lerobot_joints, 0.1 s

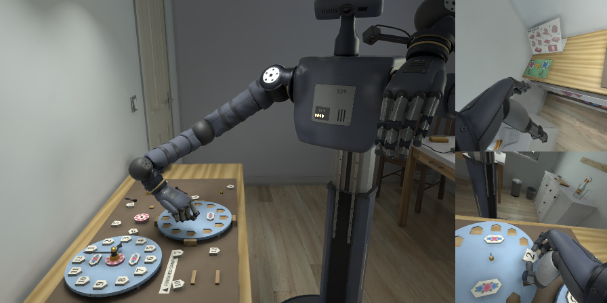R joints 37 46 -40 71 93 -100 -84, 439 -323 81, -28 -6 -96, -21 98 0, 13, tips 17 27 106, 17 66 108, 6 45 63, -10 42 56, -22 42 51. L joints 89 64 -55 122 76 -98 52, 476 268 456, 0 0 -100, -100 0 0, 96, tips 15 12 123, 21 -106 124, 4 -106 125, -12 -107 122, -28 -104 102. Torso joints 807. Base. Camera 1042 403 607, -71 -64 -30, -66 75 -2
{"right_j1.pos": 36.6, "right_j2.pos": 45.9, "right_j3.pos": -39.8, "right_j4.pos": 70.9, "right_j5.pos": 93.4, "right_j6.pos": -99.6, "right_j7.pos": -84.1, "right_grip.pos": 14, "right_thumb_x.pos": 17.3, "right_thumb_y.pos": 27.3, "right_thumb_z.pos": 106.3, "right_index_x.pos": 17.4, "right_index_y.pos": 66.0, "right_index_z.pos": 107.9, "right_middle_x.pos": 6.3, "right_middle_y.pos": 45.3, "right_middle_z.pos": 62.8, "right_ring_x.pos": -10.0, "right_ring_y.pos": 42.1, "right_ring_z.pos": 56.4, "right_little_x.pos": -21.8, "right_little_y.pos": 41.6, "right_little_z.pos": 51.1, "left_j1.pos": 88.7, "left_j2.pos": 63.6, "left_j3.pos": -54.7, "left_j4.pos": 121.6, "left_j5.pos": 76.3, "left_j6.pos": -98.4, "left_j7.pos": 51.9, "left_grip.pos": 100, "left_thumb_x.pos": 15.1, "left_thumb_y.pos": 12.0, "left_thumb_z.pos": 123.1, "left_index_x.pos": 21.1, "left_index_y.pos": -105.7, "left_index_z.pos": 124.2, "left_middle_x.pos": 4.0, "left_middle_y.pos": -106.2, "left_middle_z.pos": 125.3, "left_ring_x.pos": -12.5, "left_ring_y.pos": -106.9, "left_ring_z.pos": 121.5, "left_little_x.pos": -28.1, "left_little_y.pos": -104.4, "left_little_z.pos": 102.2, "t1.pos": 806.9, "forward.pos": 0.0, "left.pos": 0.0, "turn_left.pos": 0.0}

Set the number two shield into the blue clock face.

{"right_j1.pos": 39.9, "right_j2.pos": 46.2, "right_j3.pos": -45.8, "right_j4.pos": 70.3, "right_j5.pos": 91.2, "right_j6.pos": -106.7, "right_j7.pos": -97.4, "right_grip.pos": 0, "right_thumb_x.pos": 17.3, "right_thumb_y.pos": 31.4, "right_thumb_z.pos": 104.2, "right_index_x.pos": 18.5, "right_index_y.pos": 59.6, "right_index_z.pos": 105.3, "right_middle_x.pos": 6.3, "right_middle_y.pos": 45.0, "right_middle_z.pos": 62.6, "right_ring_x.pos": -10.4, "right_ring_y.pos": 41.6, "right_ring_z.pos": 56.8, "right_little_x.pos": -21.3, "right_little_y.pos": 41.3, "right_little_z.pos": 51.0, "left_j1.pos": 88.7, "left_j2.pos": 63.6, "left_j3.pos": -54.7, "left_j4.pos": 121.7, "left_j5.pos": 76.3, "left_j6.pos": -98.4, "left_j7.pos": 52.0, "left_grip.pos": 100, "left_thumb_x.pos": 15.1, "left_thumb_y.pos": 12.0, "left_thumb_z.pos": 123.1, "left_index_x.pos": 21.1, "left_index_y.pos": -105.7, "left_index_z.pos": 124.2, "left_middle_x.pos": 4.0, "left_middle_y.pos": -106.2, "left_middle_z.pos": 125.3, "left_ring_x.pos": -12.5, "left_ring_y.pos": -106.9, "left_ring_z.pos": 121.5, "left_little_x.pos": -28.1, "left_little_y.pos": -104.4, "left_little_z.pos": 102.2, "t1.pos": 807.1, "forward.pos": 0.0, "left.pos": 0.0, "turn_left.pos": 0.0}
